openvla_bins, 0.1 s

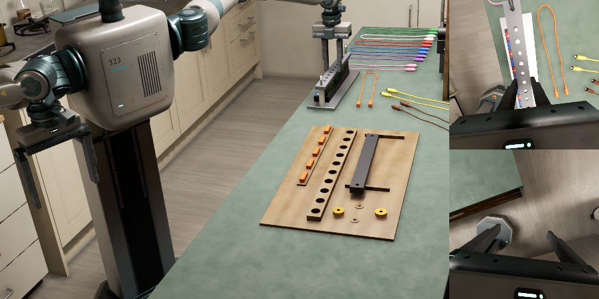R -348 87 1408, 11 88 47, -78 37 -50, 128. L 391 -295 2319, 11 88 46, 90 11 -42, 36. Base. Camera 960, -11 -88 -47

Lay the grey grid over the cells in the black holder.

128 128 128 128 128 128 255 128 128 128 127 128 128 95 128 128 128
